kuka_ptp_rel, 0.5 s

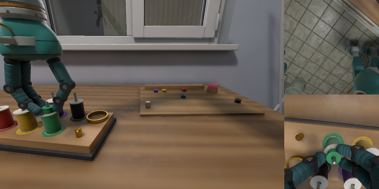R joints 115 45 -82 103 94 -82 25, 468 -25 92, 1 0 -100, 54 84 1, 16, tips 0 -16 146, 12 16 146, -12 17 146. L joints 29 142 20 78 -40 114 -74, 369 379 480, 0 0 -100, 0 -100 0, 126, tips 0 75 145, 12 -74 147, -12 -74 147. Torso joints 390. Base. Head -34 20. Camera 174 -52 196, 78 -53 -34, -56 -83 0

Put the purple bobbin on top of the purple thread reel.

R: PTP_REL {A1 1.19, A2 0.72, A3 1.10, A4 0.17, A5 1.51, A6 -1.39, A7 -0.28}
R: GRIP(25.0)
R: SET_thumb({thumb_x 0.0, thumb_y -4.4, thumb_z 0.0})
R: SET_index({index_x 0.0, index_y 3.4, index_z 0.0})
R: SET_middle({middle_x 0.0, middle_y 1.5, middle_z 0.0})
L: PTP_REL {A1 0.06, A2 -0.02, A3 -0.01, A4 0.04, A5 0.00, A6 0.02, A7 0.03}
